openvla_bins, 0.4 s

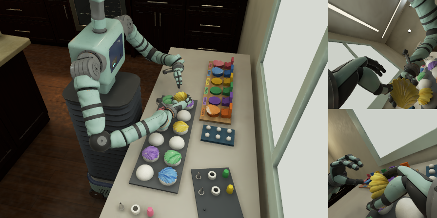R 86 -59 1316, 3 -51 86, 99 -9 -9, 71, tips 13 -4 104, 18 79 105, 4 81 105. L 77 -125 1306, 13 95 -28, 6 27 96, 34, tips 13 -16 104, 18 -62 105, 3 -62 105. Base. Camera 1811, -1 -75 -66

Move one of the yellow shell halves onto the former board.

128 128 128 128 128 128 179 129 128 128 128 128 128 127 128 128 128 135 126 133 127 127 80 128 124 128 127 131 128 129 132 128 128 128 128
